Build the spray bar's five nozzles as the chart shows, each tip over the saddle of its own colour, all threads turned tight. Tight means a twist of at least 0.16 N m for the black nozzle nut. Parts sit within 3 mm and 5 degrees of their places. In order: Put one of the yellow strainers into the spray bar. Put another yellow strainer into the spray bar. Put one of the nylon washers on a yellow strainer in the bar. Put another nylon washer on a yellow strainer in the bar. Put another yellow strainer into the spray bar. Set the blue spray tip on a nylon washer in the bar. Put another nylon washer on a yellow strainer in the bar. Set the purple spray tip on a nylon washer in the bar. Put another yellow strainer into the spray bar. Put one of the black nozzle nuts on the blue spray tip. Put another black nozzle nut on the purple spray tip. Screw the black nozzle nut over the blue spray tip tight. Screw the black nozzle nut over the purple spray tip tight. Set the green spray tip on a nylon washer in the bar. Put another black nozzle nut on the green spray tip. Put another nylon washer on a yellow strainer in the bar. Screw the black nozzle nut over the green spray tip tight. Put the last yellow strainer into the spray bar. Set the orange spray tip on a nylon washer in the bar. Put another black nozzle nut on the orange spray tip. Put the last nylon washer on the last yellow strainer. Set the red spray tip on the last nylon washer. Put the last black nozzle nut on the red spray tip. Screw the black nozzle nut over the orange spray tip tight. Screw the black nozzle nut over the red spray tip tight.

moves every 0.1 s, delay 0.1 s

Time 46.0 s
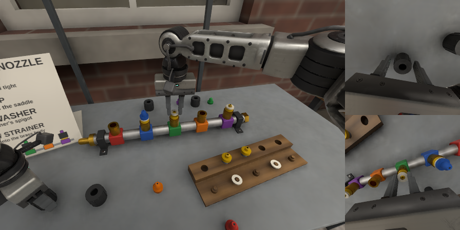C541 R502583346500600500400500492025e564526309 L420606288500600500585500448060e371532238

hold
hold
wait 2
R500500500500499500520
hold
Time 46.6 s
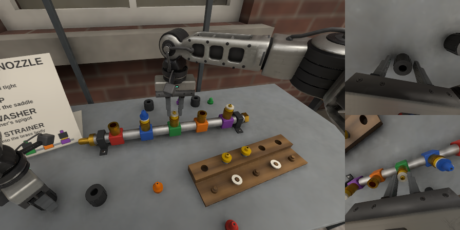C541 R502584346500600500400500492025e564527309 L420607288500600500585500448060e371532238

hold
hold
R500499500
R500492500
R500485503501500500500
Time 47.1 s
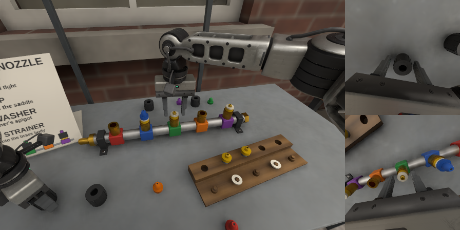C541 R502583346500600500400500492045e564526309 L420607288500600500585500448060e371532238

R502488519504500501500
R505495535508500501500
R507501543512500501500
R506504543514500501500
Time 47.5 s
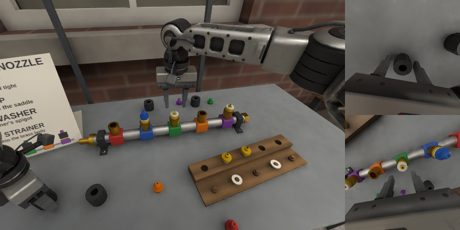C541 R503579354499600506400500492045e562525309 L420606288500600500585500448060e371532238

R506506541515500501500
R506507539515500501500
R505508539516500501500
R505509539516500501500
